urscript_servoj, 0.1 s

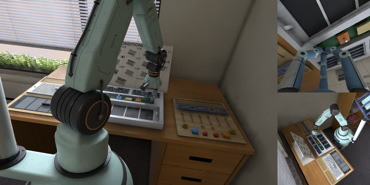R joints 26 20 119 12 29 -66, 371 -185 61, 7 -1 -100, 86 50 5, 10, tips 0 -12 146, 11 7 146, -12 6 146. Torso joints 193. Base. Camera -364 -177 562, 84 7 -54, 13 -99 7
servoj([0.4481, 0.3489, 2.0711, 0.2096, 0.4977, -1.1465])
rq_move(238)
set_thumb([0.000, -0.012, 0.146])
set_index([0.011, 0.007, 0.146])
set_middle([-0.012, 0.006, 0.146])
set_torso([0.193])
set_base([0.000, 0.000, 0.0000])

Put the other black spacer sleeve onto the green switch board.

servoj([0.4474, 0.3609, 2.0725, 0.2149, 0.4844, -1.1521])
rq_move(255)
set_thumb([0.000, -0.008, 0.144])
set_index([0.005, 0.002, 0.142])
set_middle([-0.005, 0.003, 0.143])
set_base([0.000, 0.000, -0.0001])
